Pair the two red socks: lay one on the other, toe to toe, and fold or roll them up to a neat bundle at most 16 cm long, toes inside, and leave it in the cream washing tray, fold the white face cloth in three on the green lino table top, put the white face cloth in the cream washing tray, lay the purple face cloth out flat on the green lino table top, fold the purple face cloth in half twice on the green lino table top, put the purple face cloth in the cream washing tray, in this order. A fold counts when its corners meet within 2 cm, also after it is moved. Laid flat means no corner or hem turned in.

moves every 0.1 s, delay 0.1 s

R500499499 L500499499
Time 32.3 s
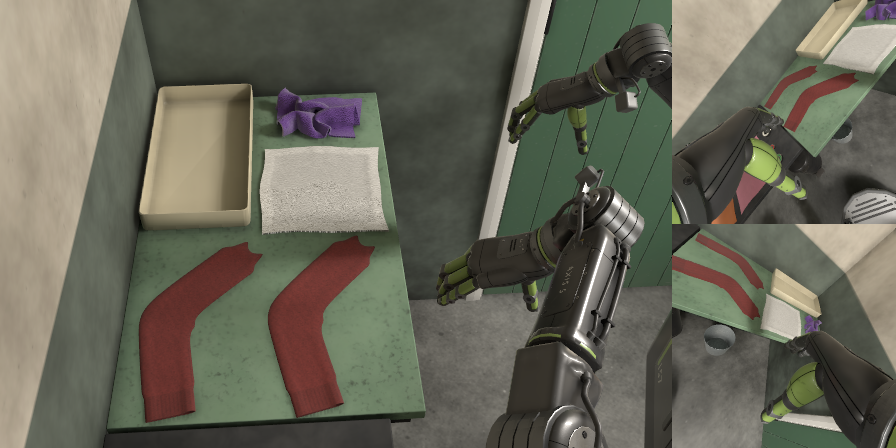C547 R587708491500600499404500529096t515488623i521606624m504606625r487607622l472604602e663710502 L549701404500600500595500470096t515512623i521394624m504394625r487393622l472396602e544660325

R500496499 L500497499
R500489499e500491500 L500490498e500491501
R500481498e501483500 L500481498e500482501
R500475498e500478500 L500475499e501477501
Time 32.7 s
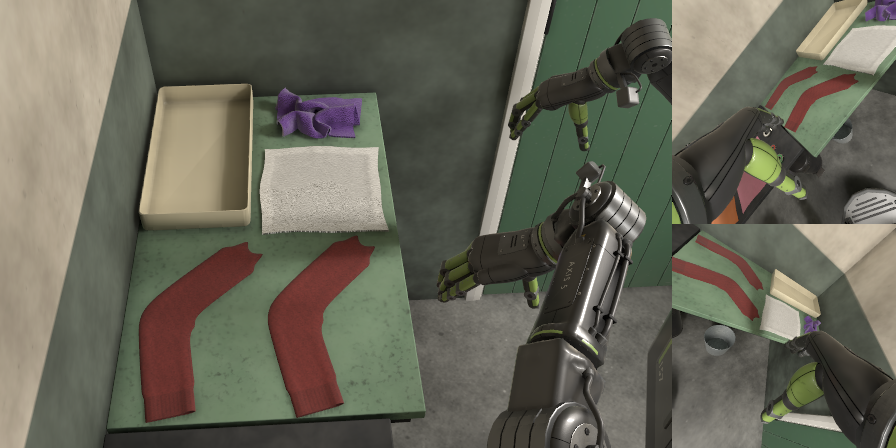C547 R587703491500600499404500529096t515488623i521606624m504606625r487607622l472604602e663706502 L549697404500600500595500470096t515512623i521394624m504394625r487393622l472396602e544656325

R500474499e498478500 L500475499e502478501
R500478499e500480500 L501478499e501480501
R501481498e501482500 L501481498e500481501
R501481498e502483499 L500482498e499481501
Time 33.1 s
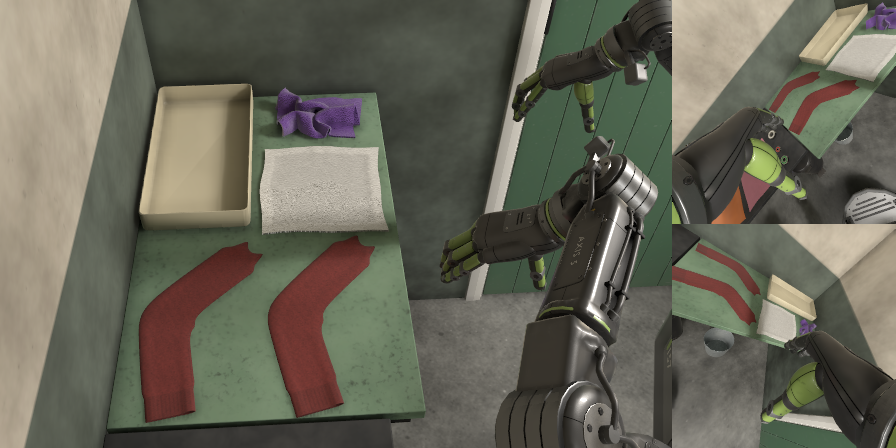C547 R587695491500600499404500529096t515488623i521606624m504606625r487607622l472604602e662699502 L549688404500600500595500470096t515512623i521394624m504394625r487393622l472396602e545649325

R501485499e504484499 L500485499e498481501
Re504492499
R500498499
L501500498
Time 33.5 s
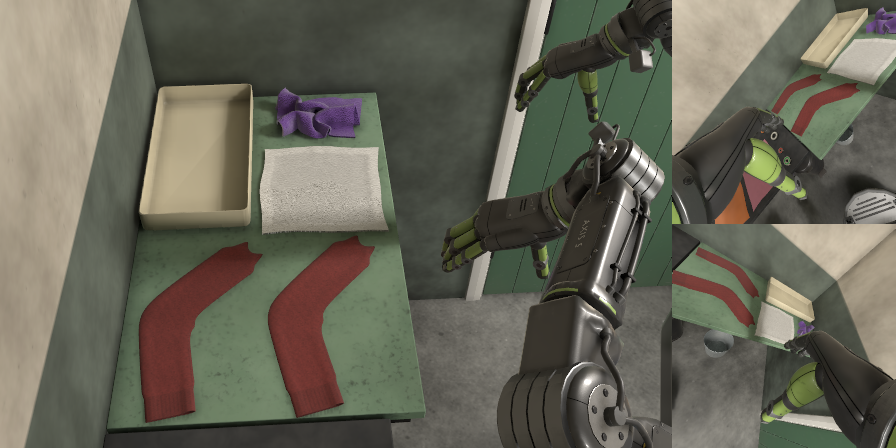C547 R587691491500600499404500529096t515488623i521606624m504606625r487607622l472604602e664692501 L549684404500600500595500470096t515512623i521394624m504394625r487393622l472396602e544642325

hold
R501498498
R499499497t500506501i500494501m500493500r500493500l500495503 L499500498t500494501i500506501m500507500r500507500l500505503
R494503493500498500500t500512501i500488501m500488500r500488500l500491505 L494504496500503500500t500489501i500512501m500512500r500512500l500509505
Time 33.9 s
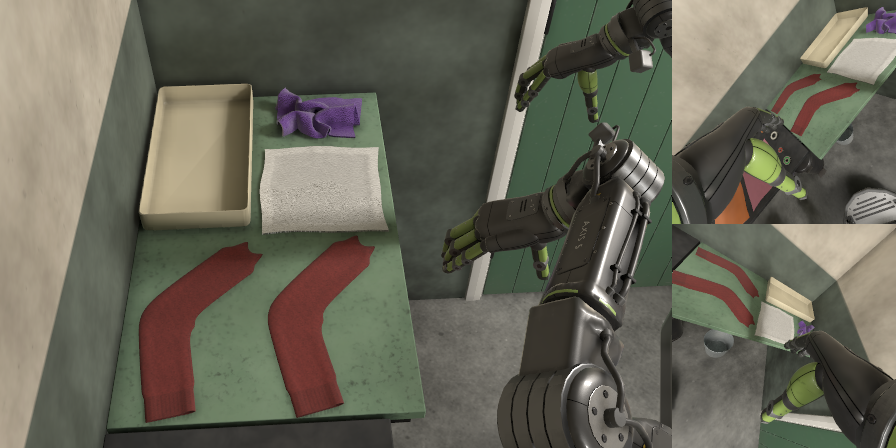C547 R587690491500600499404500529096t515488623i521605624m504606625r487606622l472604602e663692502 L549684404500600500595500470096t515512623i521395624m504394625r487393622l472396602e544643325

R487508488500496500500t500512501i500486501m500488500r500488500l500491504 L486509493500506500500t500488501i500514501m500512500r500512500l501509504
R477514480501493500500t500513500i500488500m500488500r500488500l501490504 L474517489500511500500t500487500i500512500m500512500r500512500l501510504
R468520473501490500500t500512500i500489500m500488500r500488500l501492503 L464524485500515500500t500488500i500511500m500512500r500512500l500508503
R463523469500489500500t500512500i500489500m500488500r500488500l500484502 L459528482501516500500t500488500i500511500m500512500r500512500l500516502
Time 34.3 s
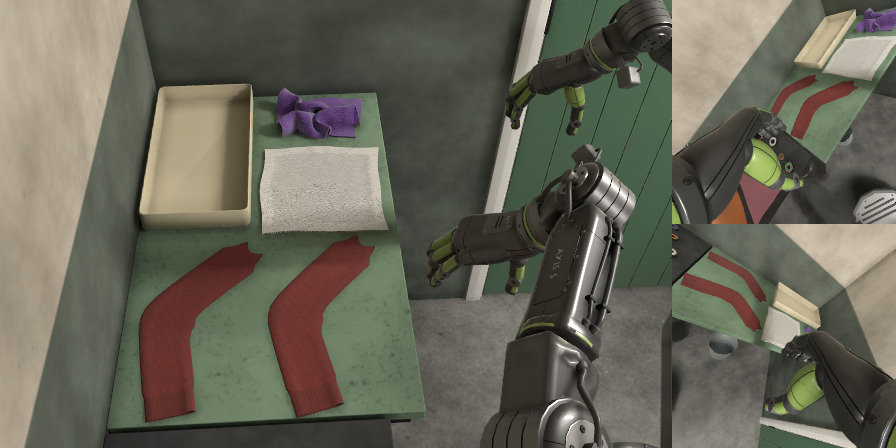C547 R579695485500600500402500521071t515504624i521589626m504591625r488591622l472592608e661691502 L541690401500600500591500458071t515497624i521411626m504409625r488409622l473408608e540648319

R461524468500489500500t500513500i500489500m500488500r500488500l500486501 L458529482501517500500t500487500i500511500m500512500r500512500l500514501
R462525469500489501500t500501500i500500499m500499500r500494500l500495500e477483503 L459529483500518500500t500499500i500500499m500501500r500506500l500505500
R463525469500488501500t501511499i500495499m500497499r500495500l500499499e476478502 L459529483500518500500t500489499i500505499m500503499r500505500l500501499
R463524469500488501500t500502500i500496500m500495500r500496500l500499500 L460529483500517500500t500497500i500504500m500505500r500504500l500501500
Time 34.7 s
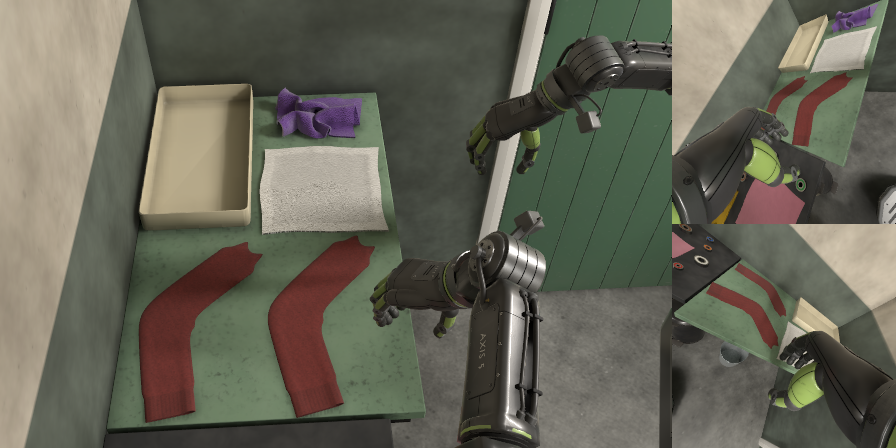C547 R562707471501600500400501504051t515514624i521580625m504581625r488578622l472579610e651684504 L522702394501600500577500436051t515486624i521420625m504420625r488421622l472421610e534664304

R462525469500488501500t500503500i500495500m500495500r500497500 L459530482500518500500i500505500m500505500
R461525468500488501500t499500500i500497500m500496500e460472495 L458528482500518501500t500499500m500504500e500526482
R461525468500489501500t501514498i500494499l500499500e456470491 L458529482500518501500t501486497i500506499m500502499l500501500e501524488
R461524468500489501500t500501500i500500501e453470486 L459530482500518500500t500499500i500500501m500501500e499524494
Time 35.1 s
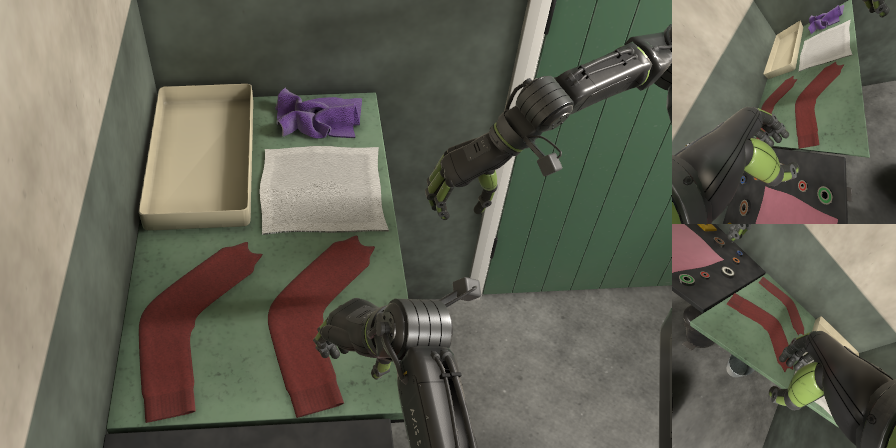C547 R545718458501600500401501486041t515519624i521574625m504575625r488575622l472577610e636673503 L503716387501600500557499418041t515481624i521425625m504425625r488425622l472423610e533678294

R462525469500488501500t501510498i500495499m500496499e451473481 L460530483501517500500t501490499i500505500m500503500e497524500
R462524469500488501500t499494501i500502501m500500501 L459529483501518501500t499507502i500498501m500500501
R463524470500489501500i500502500m500500501 L460528483500518501500t500505501
R464523471500489501500 L462527484500517501500i500497500
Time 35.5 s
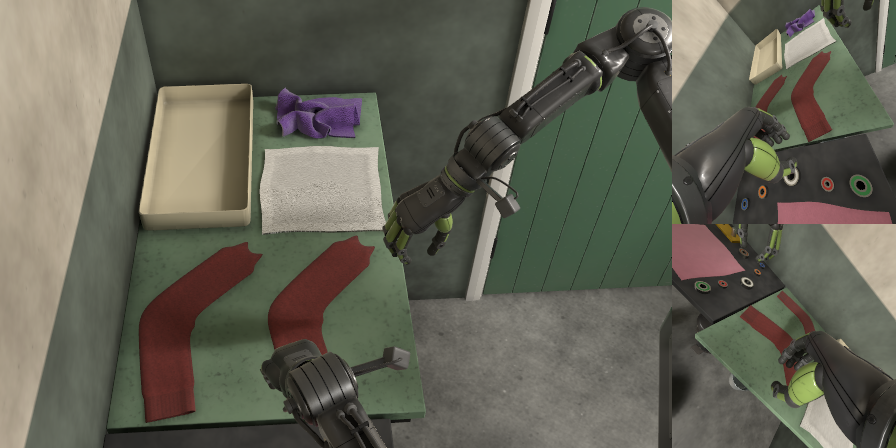C547 R526731443501600500406501467036t515522624i521573625m504574626r488575622l472577609e609662494 L482731379501600500531500405036t515478625i521427626m504426625r488425622l472423609e531691296

R466520474500490501500 L466524487500516501500t500503500
R475515480500493501500 L475518490500512501500
R485509487500496502500 L485511493500507501500
R494502494499498502500 L494503496499503501500
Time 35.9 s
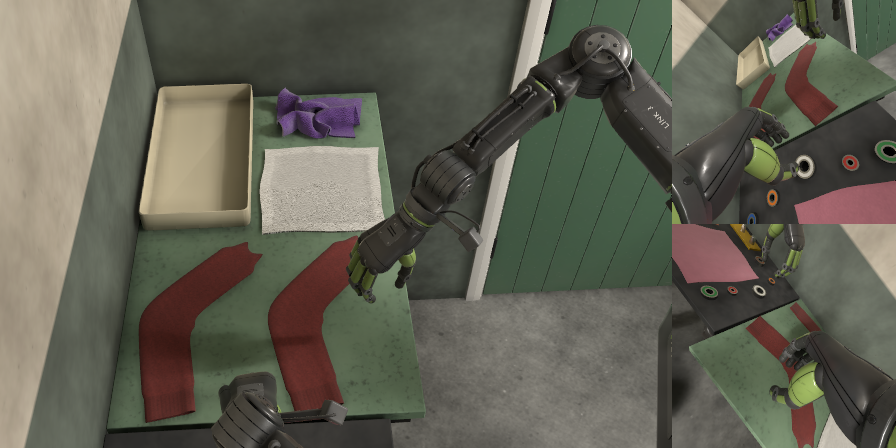C547 R515738435501600501410501457039t515520624i521575625m504574626r488575622l472577609e596665488 L471739375501600501514501401040t515481625i521426625m504426626r488425622l472423609e529696303

hold
hold
L502499500500500500500
L501499500
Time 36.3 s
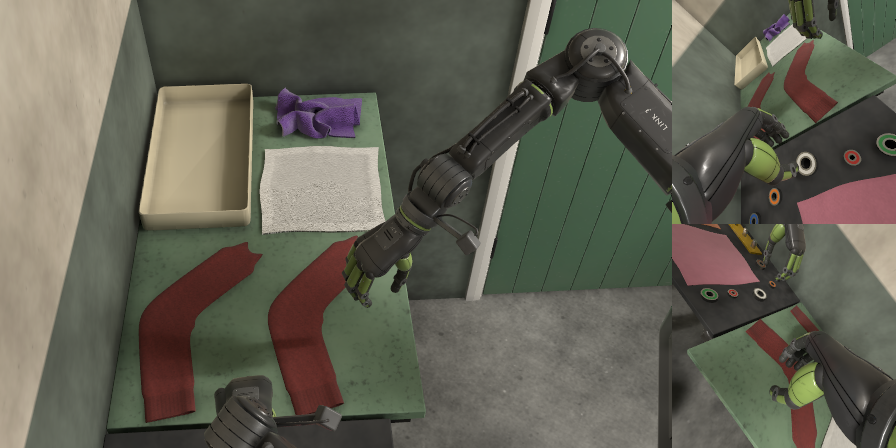C547 R514739434499600500410499456039t515520624i521575625m504574626r488575622l472577609e594666487 L470739374501600500512500401040t515481625i521426625m504426626r488425622l472423609e529696305

hold
hold
R502498500
hold
hold
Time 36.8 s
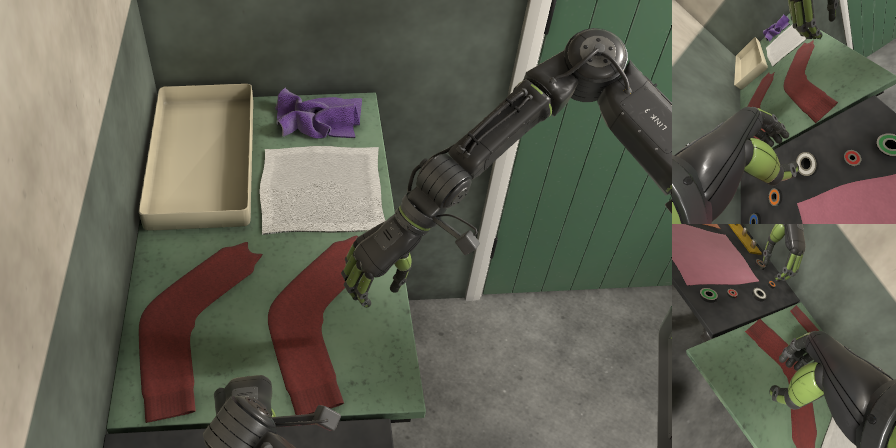C547 R514739434500600500410499456039t515520624i521575625m504574626r488575622l472577609e595666487 L470739375501600500512500401040t515481625i521426625m504426626r488425622l472423609e529696305

hold
B500499500
B503495503
B509488508
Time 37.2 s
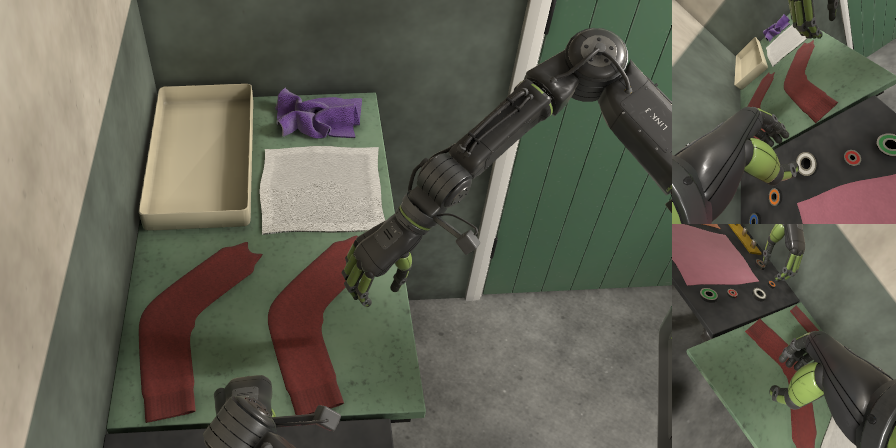C547 R514738434499600500410499456039t515520624i521575625m504574626r488575622l472577609e595665487 L470739375501600500512500401040t515481625i521426625m504426626r488425622l472423609e529696305

B515480514
B521471518
B525464522
B530459526
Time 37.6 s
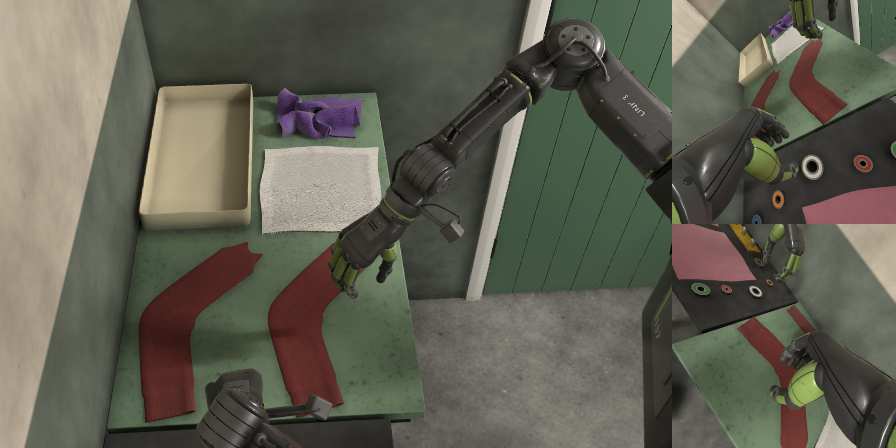C547 R507738440499600500412499452039t515520624i521575625m504574626r488575622l472577609e587666495 L466739379501600500517500401040t515481625i521426625m504426626r488425622l472423609e528696312

B534454530
B536451532
B539447535
B540446536
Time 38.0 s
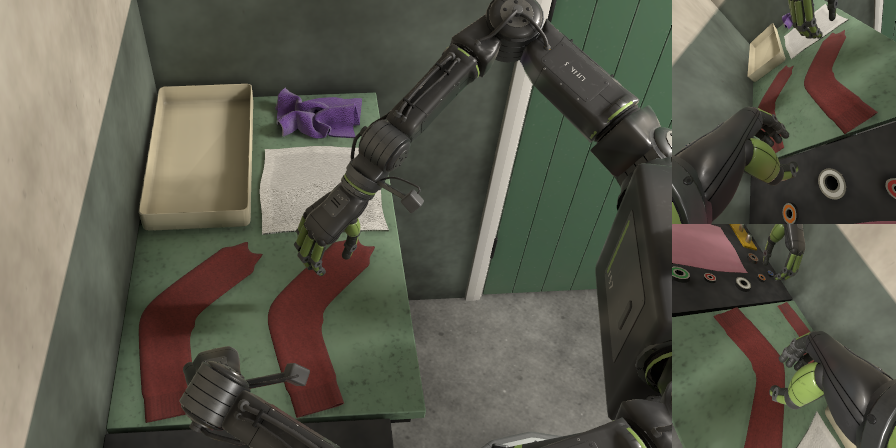C547 R492738452500600500417499444039t515520624i521575625m504574626r488575622l472577609e568666513 L457739387501600500526500403040t515481625i521426625m504426626r488425622l472423609e525696326

B540446535
B539447534
B537449533
B534453531
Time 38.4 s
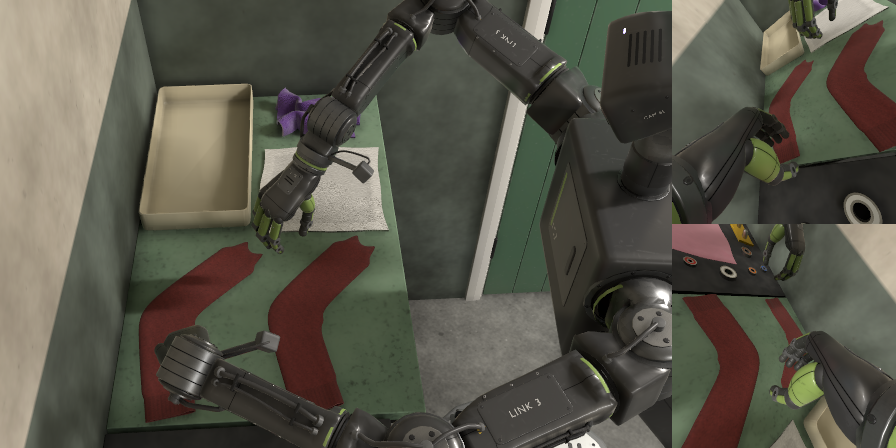C547 R474739465500600499424499435039t515520624i521575625m504574626r488575622l472577609e542666533 L445739396501600500536500407040t515481625i521426625m504426626r488425622l472423609e520696342

R502498498501500500500 B531457528
B527463524
B522470519
B517477515
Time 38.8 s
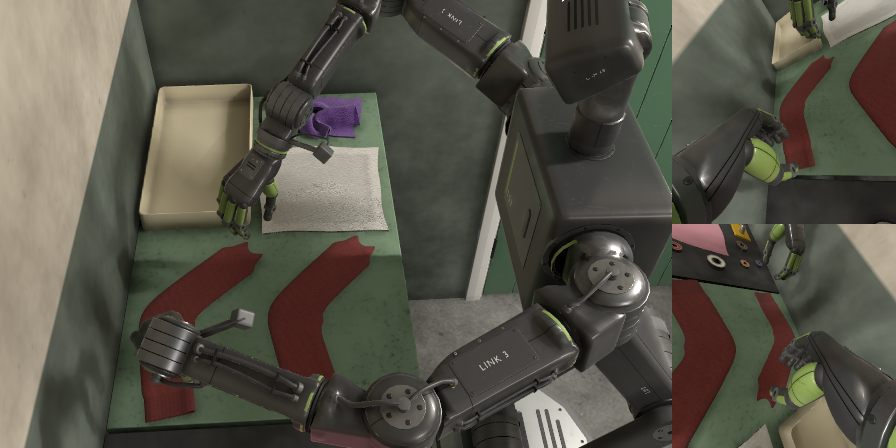C547 R459739473500600500429500429039t515520624i521575625m504574626r488575622l472577609e520665547 L436739402501600500544500410040t515481625i521426625m504426626r488425622l472423609e515696354

B511484510
B505492505
hold
hold
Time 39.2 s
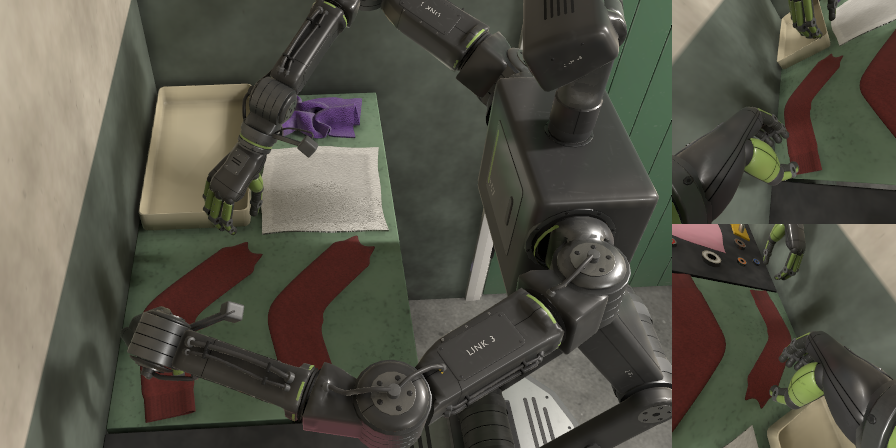C547 R454739475500600500431500427039t515520624i521575625m504574626r488575622l472577609e512665552 L433739404501600500546500411040t515481625i521426625m504426626r488425622l472423609e513696358

hold
hold
hold
hold
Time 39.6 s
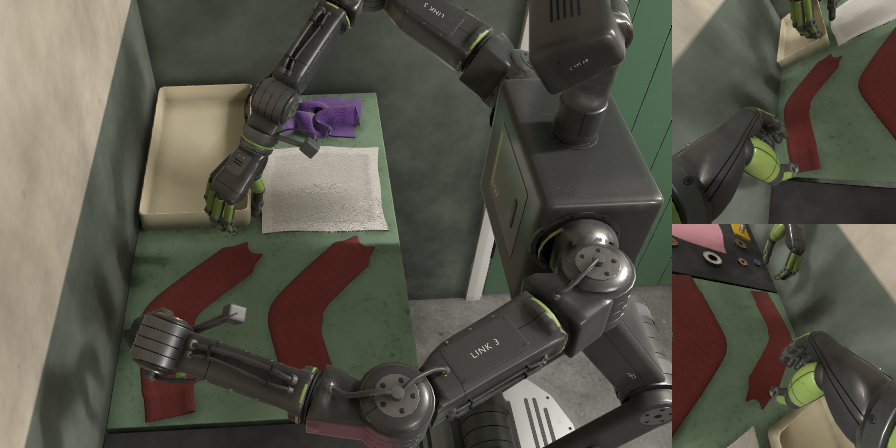C547 R455738474500600500431500428039t515520624i521575625m504574626r488575622l472577609e512665552 L434739403501600500546500411040t515481625i521426625m504426626r488425622l472423609e513696359

hold
hold
hold
R506497505 L501501500
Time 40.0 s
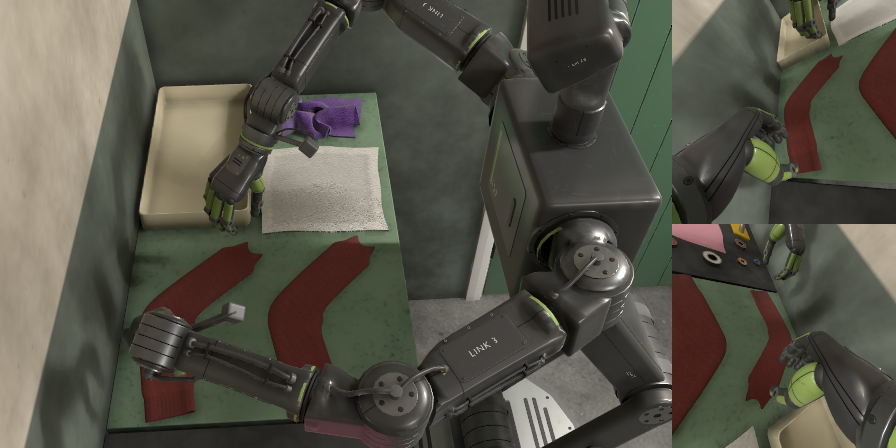C547 R455738474500600500431500427039t515520624i521575625m504574626r488575622l472577609e512665552 L434739403501600500546500411040t515481625i521426625m504426626r488425622l472423609e513696359

R512495513 L499504501
R521492524 L498508502
R529489532e528491528 L497511502
R533487536e535492532 L496513502
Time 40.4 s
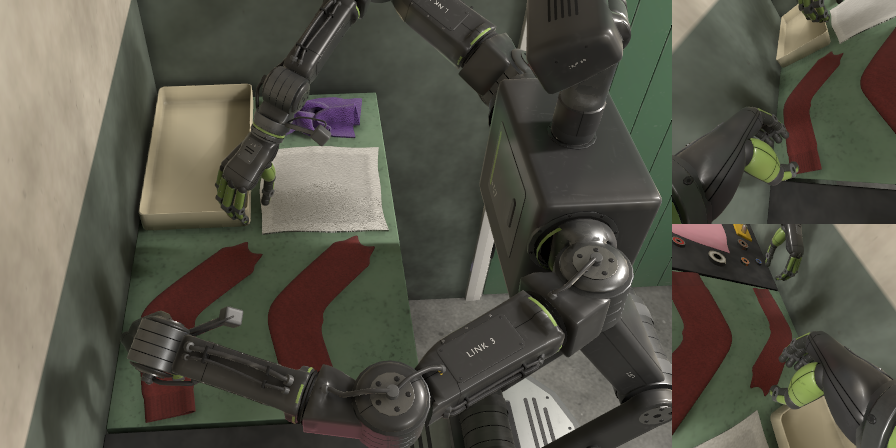C547 R461736482500600500431500428039t515520624i521575625m504574626r488575622l472577609e516664558 L432742403501600500546500411040t515481625i521426625m504426626r488425622l472423609e512697360

R535487538 L495514502
R535488539 L495515502
R534487539 L495515502
R535487539 L495514501499500501500
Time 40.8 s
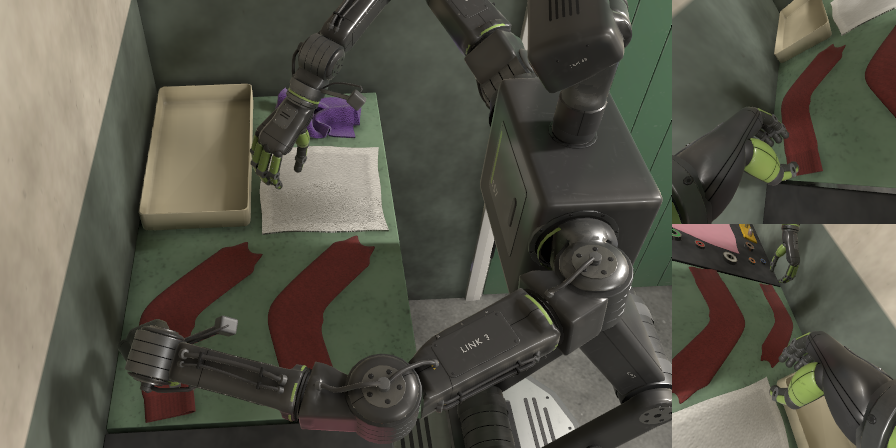C547 R477730500499600500431499428039t515520624i521575625m504574626r488575622l472577609e540667577 L429750404501600500546500411040t515481625i521426625m504426626r488425622l472423609e510701365

R535487538 L496514501
R533488536 L496514501
R531488533 L496513501
R523491525501501499500 L497509500
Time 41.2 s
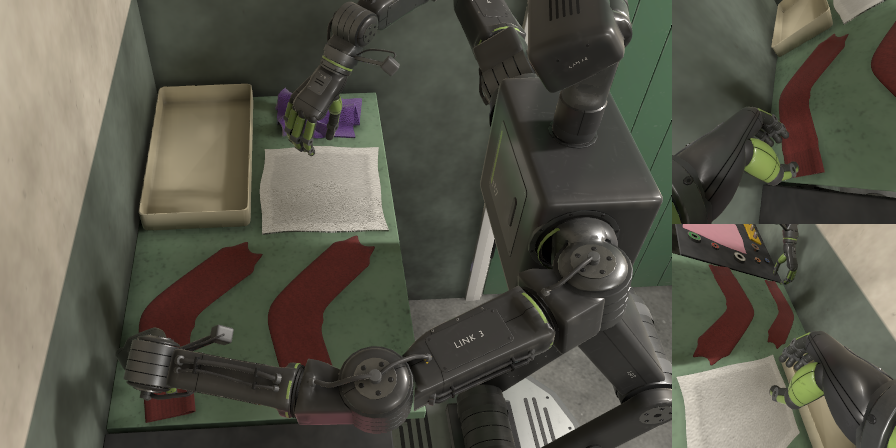C547 R490726515499600499431499427039t515520624i521575625m504574626r488575622l472577609e556679587 L427756405500600500546500411040t515481625i521426625m504426626r488425622l472423609e509704369

R515494516 L498506499
R508496508
L501500499
hold
